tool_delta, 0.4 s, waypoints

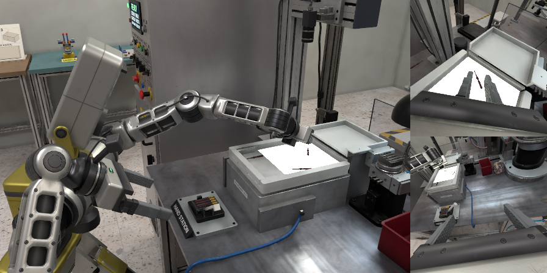R -109 408 591, 76 56 33, 40 0 -92, 110. L 315 522 1076, 56 57 60, 73 0 -69, 26. Base. Camera 701, -1 43 90, 100 2 0

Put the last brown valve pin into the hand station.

R500500500500500500500 L494509521499501500500 B500500500
